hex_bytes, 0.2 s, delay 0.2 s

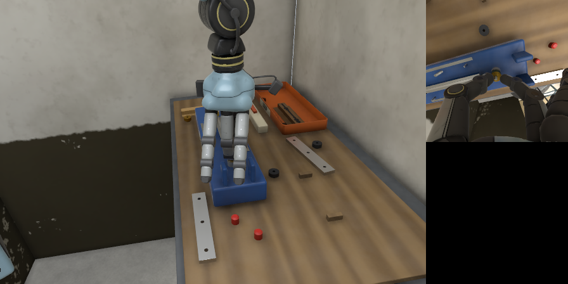R 16 340 555, 0 100 0, -18 0 -98, 12, tips 0 -19 176, 30 125 156, 0 16 178, -30 125 157. Camera 455, -4 50 86, 100 7 0

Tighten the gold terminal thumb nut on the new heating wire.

7F27FB7F18157F2C38E7780080080080080080080080180F800800800
